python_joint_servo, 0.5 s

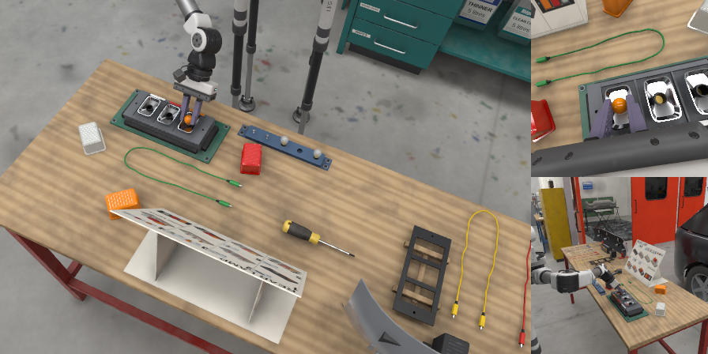R joints 88 101 -101 130 -122 57 67, 700 -174 75, 56 -11 -82, -20 -98 -1, 22. Torso joints 671. Base. Camera 1458 122 1106, -52 -4 -86, -20 98 8
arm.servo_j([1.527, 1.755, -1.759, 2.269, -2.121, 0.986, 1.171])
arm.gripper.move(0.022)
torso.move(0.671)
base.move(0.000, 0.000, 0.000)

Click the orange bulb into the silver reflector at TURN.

arm.servo_j([1.522, 1.749, -1.769, 2.272, -2.146, 0.995, 1.181])
arm.gripper.move(0.034)
